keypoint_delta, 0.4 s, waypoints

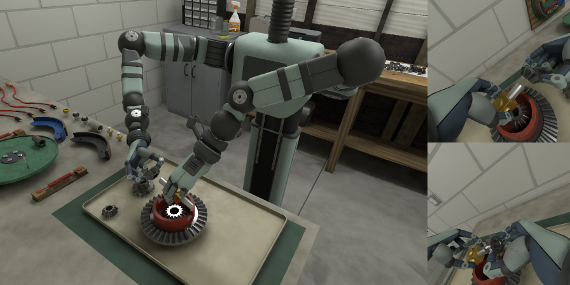R -130 437 510, 78 21 -59, -62 23 -75, 22, tips 13 15 91, 14 62 91, 5 38 53, -8 36 47. L -69 453 468, -25 95 17, 56 0 83, 31, tips 13 -17 104, 20 -61 105, 5 -61 105, -8 -36 47. Base. Camera 572, 3 55 84, 100 -5 0

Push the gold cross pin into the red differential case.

R516504490492503490511496512t500507499i501492497m500500500r500500500 L501499499491499488508499513t502479495i499509497m499510496r500501501 B500500500
